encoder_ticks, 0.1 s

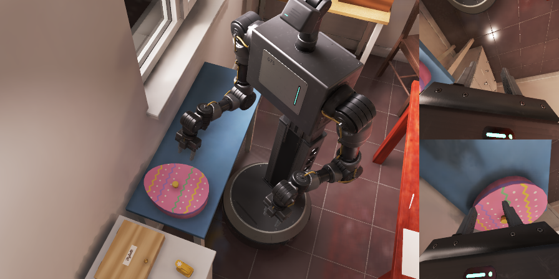R joints -4 -3 -1 113 -9 -96 -6, 427 -217 154, 23 4 -97, -27 96 -3, 56. L joints -16 9 -13 123 16 -98 0, 326 250 140, 14 1 -99, 0 100 1, 56. Torso joints 938. Base. Camera 879 545 1610, -34 -43 -84, -79 62 0
2007,2015,2033,3330,1946,960,1974,56,1870,2147,1900,3443,2225,936,2049,56,938,0,0,2048

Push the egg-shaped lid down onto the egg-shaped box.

done
